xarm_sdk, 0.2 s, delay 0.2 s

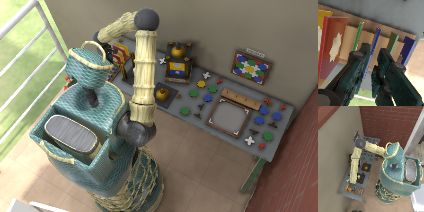R 464 287 90, 0 0 -100, -100 0 0, 14. Base. Camera -401 -694 1678, 40 29 -87, 49 -87 -6
arm.set_servo_cartesian([464.5, 287.4, 89.8, -179.8, -0.1, -89.8])
arm.set_gripper_position(110)
base.move(0.0, 0.0, 0.0)

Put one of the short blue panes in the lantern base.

arm.set_servo_cartesian([465.0, 287.9, 63.6, -179.7, 0.0, -89.9])
